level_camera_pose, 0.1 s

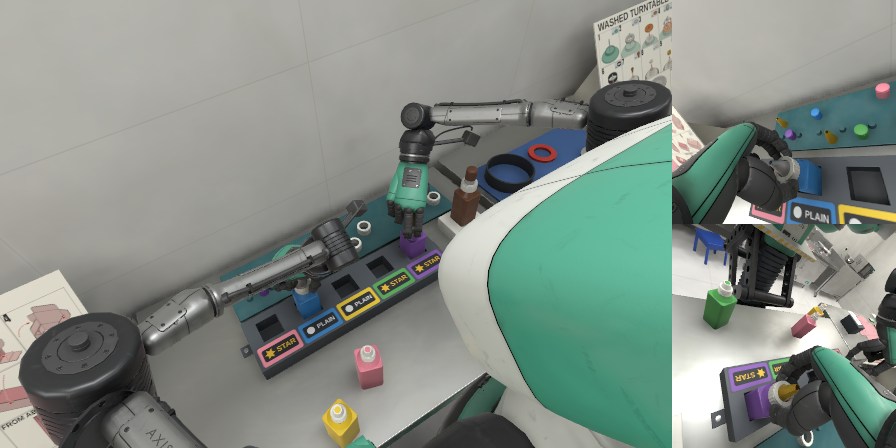R 105 653 567, 0 100 1, -27 1 -96, 28, tips 15 25 124, 23 68 125, 6 69 125, -10 40 64, -22 40 58. L -128 652 432, 0 100 0, 86 0 -50, 28, tips 16 -26 124, 24 -69 125, 6 -69 125, -10 -40 64, -21 -39 58. Base. Camera 776, -7 74 66, 100 10 0
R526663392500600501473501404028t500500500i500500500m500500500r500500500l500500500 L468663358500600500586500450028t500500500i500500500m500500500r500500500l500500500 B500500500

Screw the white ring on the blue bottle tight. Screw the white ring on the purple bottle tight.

R527663391500600500427500432013t502515496i499494498m500491497r500500497l501500499 L468663358500600500548500412012t500485496i499507499m500509498r500500497l501500498
